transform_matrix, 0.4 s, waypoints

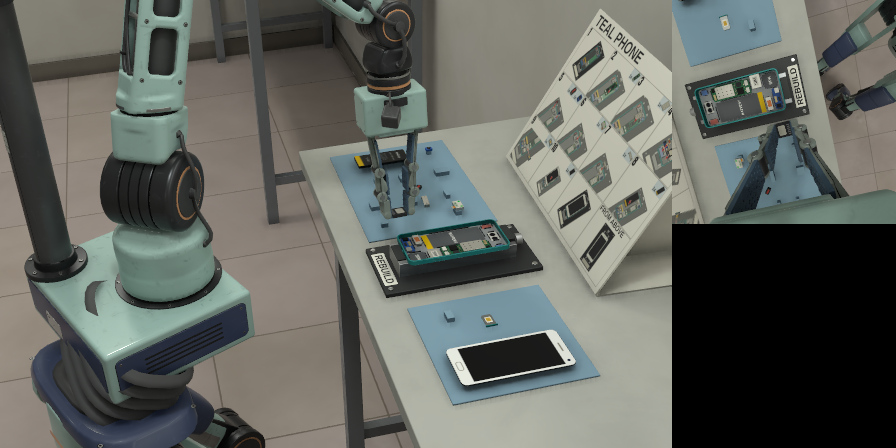R 392 -68 76, -5 -13 -99, -92 39 -1, 23. Base. Camera -418 -1050 862, 48 69 -54, 80 -60 -5
matrix: -0.389 -0.920 -0.046 0.392 -0.911 0.391 -0.127 -0.068 0.134 -0.007 -0.991 0.076; gripper: 0.023
base: 0.000 0.000 0.000

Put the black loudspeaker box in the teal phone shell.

matrix: -0.409 -0.913 0.000 0.364 -0.912 0.409 -0.016 -0.143 0.015 -0.007 -1.000 0.070; gripper: 0.020
